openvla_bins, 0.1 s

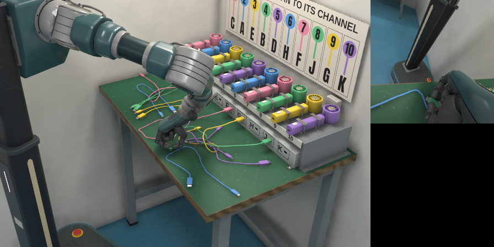R -47 85 1474, 4 89 46, -99 -2 13, 1, tips 18 35 106, 18 57 108, 7 45 63, -10 43 56, -22 42 51. Base. Camera 892, 0 -83 -55

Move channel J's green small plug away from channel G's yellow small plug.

120 125 132 129 144 139 0 128 127 128 128 129 128 128 128 128 128 128 128 128 128 128 128 128 128
